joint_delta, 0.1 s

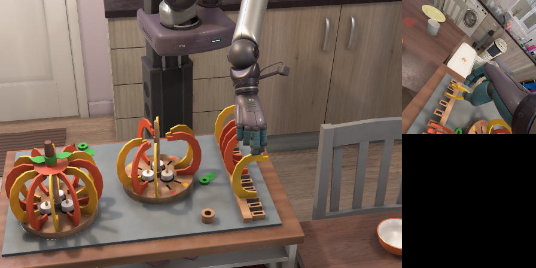R joints -30 61 -56 82 -103 -33 141, 705 -33 191, 0 0 -100, 98 -21 0, 16, tips 15 31 124, 23 62 125, 7 63 125, -10 40 66, -22 39 59. Torso joints 820. Base. Camera 1829 -634 1076, -77 31 -56, 37 93 1

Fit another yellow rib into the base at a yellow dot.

R502501503500503502494499t500501500i500499500m499501501r500500500l500500500
